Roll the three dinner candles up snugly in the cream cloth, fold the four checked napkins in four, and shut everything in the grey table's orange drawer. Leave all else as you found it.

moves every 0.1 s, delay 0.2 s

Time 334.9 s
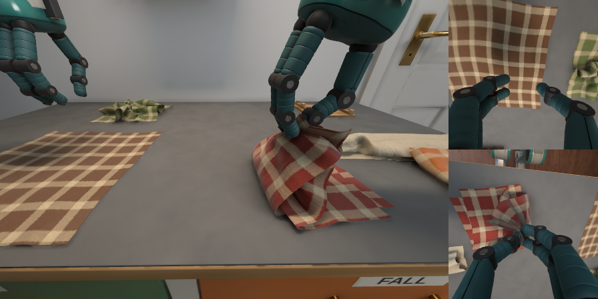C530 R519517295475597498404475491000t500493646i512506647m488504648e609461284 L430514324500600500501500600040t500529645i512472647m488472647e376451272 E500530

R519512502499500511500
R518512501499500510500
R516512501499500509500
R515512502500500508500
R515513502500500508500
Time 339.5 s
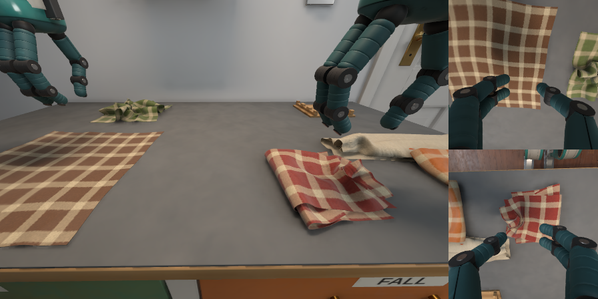C530 R539516294499600501400500499049t500466645i512532647m488532647e613458280 L430514324500600500501500600040t500529645i512472647m488472647e376451272 E500530

R503510501500516501500e502501497
R504510501500517501500e504504496
R504511501500518501500e505505496
R503511501501517500500
R503511501501517500500
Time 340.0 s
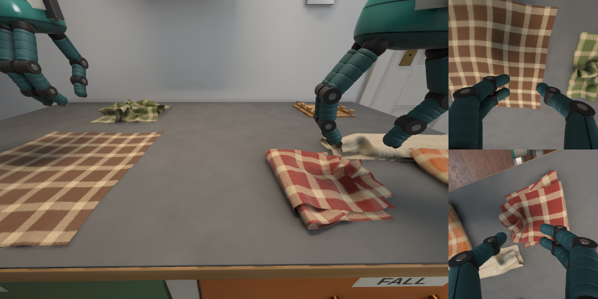C530 R541521294499600501404499528050t500466645i512533647m488533647e615459279 L430514324500600500500500600040t500529645i512472647m488472647e376451272 E500530

R503511500500516501500
R503511501500514501500
R503511501500512500500
R502510501500510500500
R501509500500507501500
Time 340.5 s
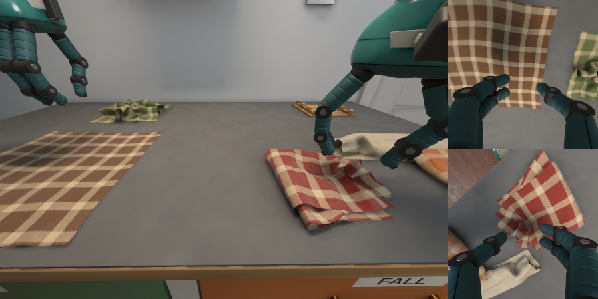C530 R542527295499600502417498555050t500466645i512533647m488533647e617462277 L430514324500600500501500600040t500529645i512472647m488472647e376451272 E500530

R501510500500504500500
R501510500500502500500
R500509500
R500509500
R500508500
